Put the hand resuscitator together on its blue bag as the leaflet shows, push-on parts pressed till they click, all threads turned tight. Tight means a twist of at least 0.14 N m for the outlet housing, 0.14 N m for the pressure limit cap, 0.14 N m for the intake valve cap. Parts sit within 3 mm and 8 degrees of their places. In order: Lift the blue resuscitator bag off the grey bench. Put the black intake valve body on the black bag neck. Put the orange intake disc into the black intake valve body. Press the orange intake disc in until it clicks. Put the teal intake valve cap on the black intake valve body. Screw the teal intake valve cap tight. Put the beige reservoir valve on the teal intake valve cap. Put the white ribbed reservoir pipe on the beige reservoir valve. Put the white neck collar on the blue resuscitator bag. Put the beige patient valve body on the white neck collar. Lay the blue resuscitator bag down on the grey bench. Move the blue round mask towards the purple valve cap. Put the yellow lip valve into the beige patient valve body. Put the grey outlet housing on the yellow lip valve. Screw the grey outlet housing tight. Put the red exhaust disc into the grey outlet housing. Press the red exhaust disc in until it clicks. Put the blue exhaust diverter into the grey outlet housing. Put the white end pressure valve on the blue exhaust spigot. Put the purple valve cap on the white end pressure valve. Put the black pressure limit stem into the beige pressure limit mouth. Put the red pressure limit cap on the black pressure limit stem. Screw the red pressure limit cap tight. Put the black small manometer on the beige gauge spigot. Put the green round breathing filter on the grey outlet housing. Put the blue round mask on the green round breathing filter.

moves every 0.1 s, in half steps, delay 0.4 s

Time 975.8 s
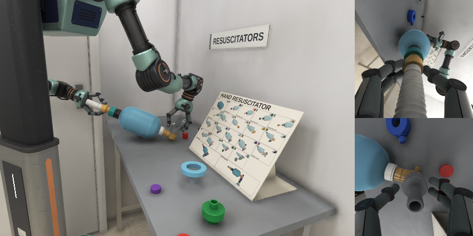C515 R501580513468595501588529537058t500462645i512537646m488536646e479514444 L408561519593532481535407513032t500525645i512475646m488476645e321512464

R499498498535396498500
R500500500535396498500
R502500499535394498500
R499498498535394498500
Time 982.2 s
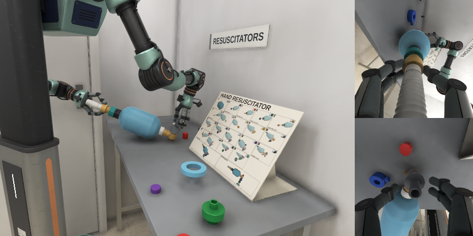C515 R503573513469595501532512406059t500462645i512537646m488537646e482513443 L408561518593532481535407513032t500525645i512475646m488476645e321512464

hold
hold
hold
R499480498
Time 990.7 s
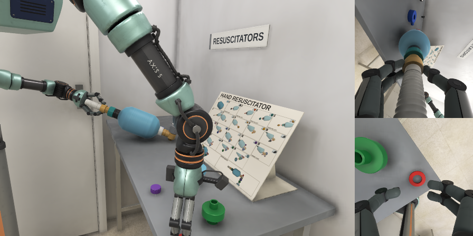C515 R507588355500600501479501402047t500468629i512531630m488532630e459466355 L407561518593532482535407513032t500524645i512475646m488476645e305516471

R496498501
hold
R496498501
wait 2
R499510492
R499522485498502501500
R498538488
R499546496
R496538501
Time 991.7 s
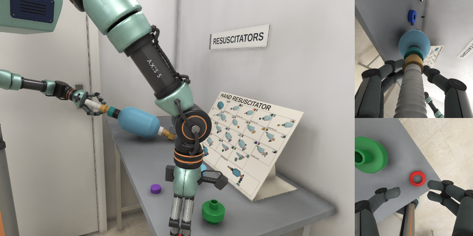C515 R507588355500600501479501402047t500468629i512531630m488532630e459466355 L407561518593532482535407513032t500524645i512475646m488476645e305516471

R497518503
R498504501
hold
hold
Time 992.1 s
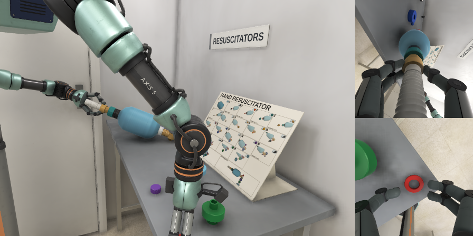C515 R507595353499600500479500402047t500468629i512531630m488532630e454477358 L407561518593532482535407513032t500524645i512475646m488476645e305516471

hold
hold
hold
R500496500
hold
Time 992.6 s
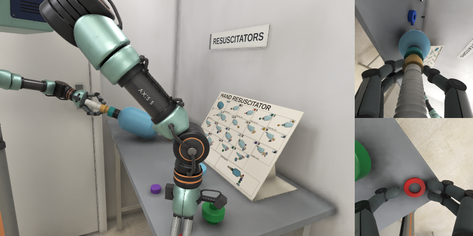C515 R507598353500600500479500402047t500468629i512531630m488532630e453481360 L407561518593532482535407513032t500524645i512475646m488476645e305516471

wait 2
R498500501
R498502501
R498502501501498497500
R498502501
R496502501
R498504501
hold
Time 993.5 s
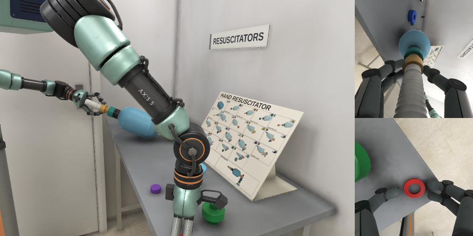C515 R507598353500600500479500402047t500468629i512531630m488532630e453481360 L407561518593532482535407513032t500524645i512475646m488476645e305516471

R498498501
hold
hold
hold
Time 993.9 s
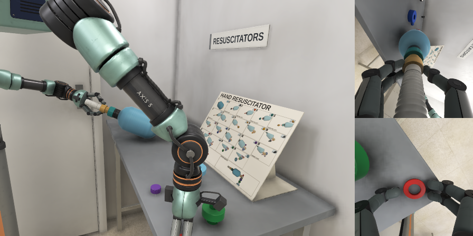C515 R507599353501600500479500402047t500468629i512531630m488532630e453482360 L407561518593532482535407513032t500525645i512475646m488476645e305516471

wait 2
Ri500499500m500500501
Rt500504500i500495500m500495500
hold
Rt500506500i500495500m500495500
Rt500505500i500495500m500495500
Rt500504500i500495500m500495500
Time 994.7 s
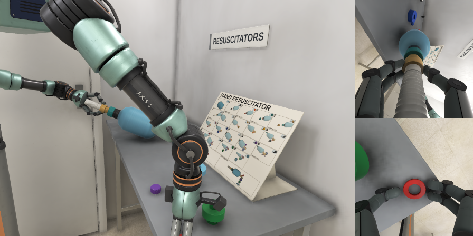C515 R507599353501600500479500402047t500468629i512531630m488531630e453482360 L407561518593532482535407513032t500525645i512475646m488476645e305516471

Ri500495500m500495500
Rt500499499i500499500m500499500
Rt500501498i500499499m500499499
Rt500502498m500499499
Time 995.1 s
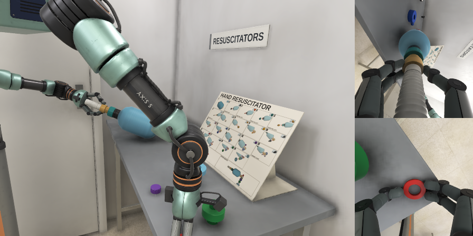C515 R507599353501600500479500402035t500473630i512525630m488526630e453482360 L407561518593532482535407513032t500525645i512475646m488476645e305516471

Rt500504499i500498499m500497499
R498500501
hold
Ri500497499
hold
Lt500461479m500531487
hold
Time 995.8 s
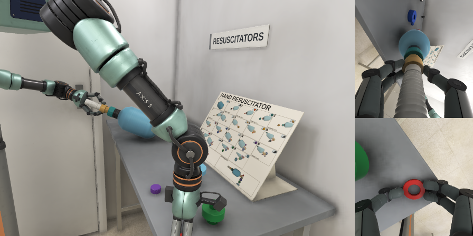C515 R507599353501600500479500402034t500473629i512524630m488524630e453482360 L407561518593532482535407513032t500525645i512475646m488476645e305516471

hold
R497496499
R497492499
R499484498
R502472499
R502456499
R497438503
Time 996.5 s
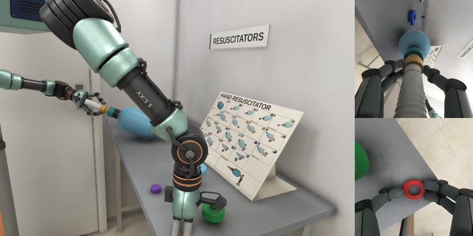C515 R507599353501600500479500402034t500473629i512524630m488524630e453482360 L407561518593532482535407513032t500524645i512475646m488476645e305516471

R474446516503498508500
R442470533507496519500
R416496551511494526500
R399510561513492531500
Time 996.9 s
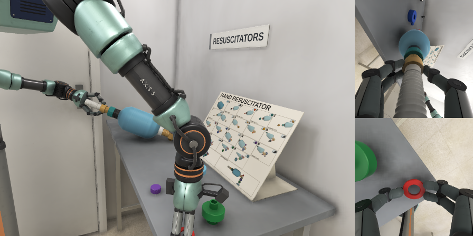C515 R507593352501600500479500402034t500473629i512524630m488524630e454476357 L407561518593532482535407513032t500524645i512475646m488476645e305516471

R389516569514488533500
R388512573514486533500
R387506576515484535500
R389500577515484535500
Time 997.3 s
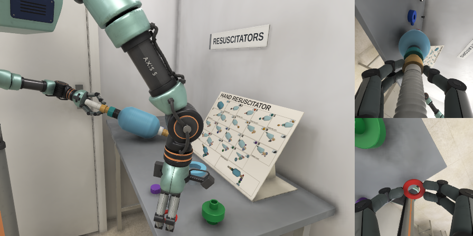C515 R495588360488599505482503402034t500473629i512524630m488524630e459463354 L407561518593532482535407513032t500524645i512475646m488476645e305516471

R388494580516482533500
R390486579516480533500
R398482583515474531500
R406482588518470526500
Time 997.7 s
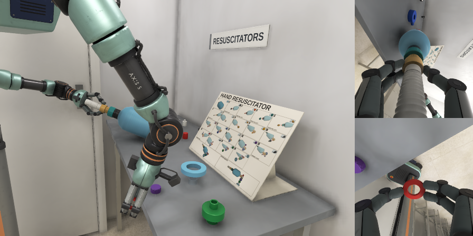C515 R471590375463592512491509401034t500473629i512524630m488524630e454468353 L407561518593532482535407513032t500524645i512475646m488476645e305516471

R431486599519466510500
R458494615520460497500
R487498625521460482500
R510498636522462473500
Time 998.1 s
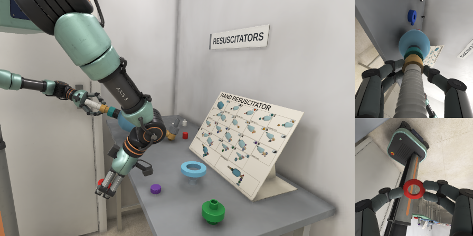C515 R449588391442581513504519402034t500473629i512524630m488524630e446476353 L407561518593532482535407513032t500524645i512475646m488476645e305516471

R526490633518468466500
R537482629516474462500
R545470626516478461500
R548460619514482461500
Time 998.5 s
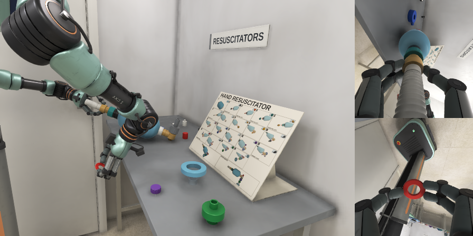C515 R442587415443582509532531411034t500473629i512524630m488524630e437490358 L407561518593532482535407513032t500524645i512475646m488476645e305516471

R553450615513488459500
R554442606511492460500
R556432599511496460500
R559424594511500460500
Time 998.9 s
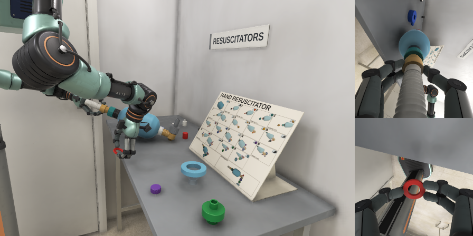C515 R450583441464593510555530422034t500473629i512524630m488524630e431503370 L407561518593532482535407513032t500524645i512475646m488476645e305516471

R558414586512504462500
R558406579510508463500
R547414562508510468500
R534432543507510476500
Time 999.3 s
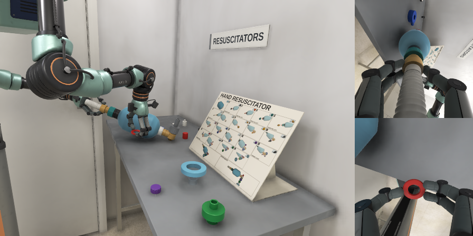C515 R463571463491598517566519427034t500473629i512524630m488524630e426513384 L407561518593532482535407513032t500524645i512475646m488476645e305516471

R518458521505506485500
R509480507
hold
hold
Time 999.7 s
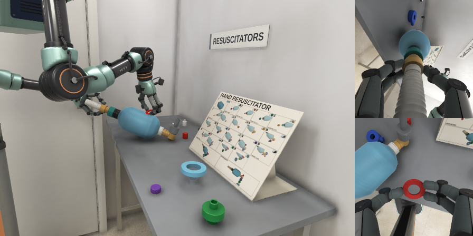C515 R474553478515596523565508425034t500473629i512524630m488524630e423518400 L407561518593532481535407513032t500524645i512475646m488476645e305516471

hold
hold
hold
R497500497
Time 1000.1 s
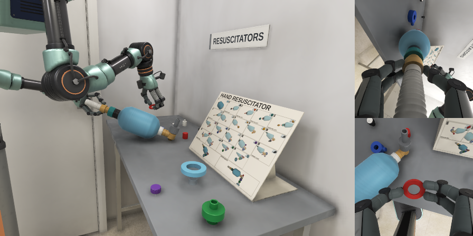C515 R476549480520595525564506424034t500473629i512524630m488524630e423519403 L407561518593532481535407513032t500524645i512475646m488476645e305516471

hold
hold
R497498499
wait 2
L497498497 B501500501
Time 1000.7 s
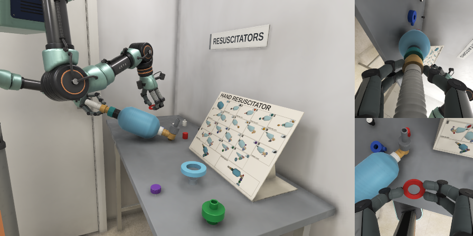C515 R476550480520595525564506424034t500473629i512524630m488524630e422519403 L407561518593532481535407513032t500524645i512475646m488476645e305516471

B502499502
L496498495500502500500 B503498504
L495498493 B504497505
L496498489500504500500 B505497507
L495498487 B506496508
L495498487500504500500 B507496510
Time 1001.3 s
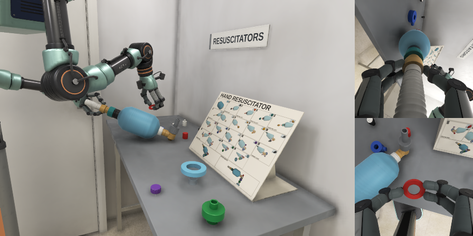C515 R476550481520595525565506424034t500473629i512524630m488524630e423519403 L407561518593532482535407513032t500524645i512475646m488476645e306516471

L493498486500504500500 B508495511
L493498486500506500500 B509495513
L492498484500506500500 B510494514
L491498480500506500500 B511493515
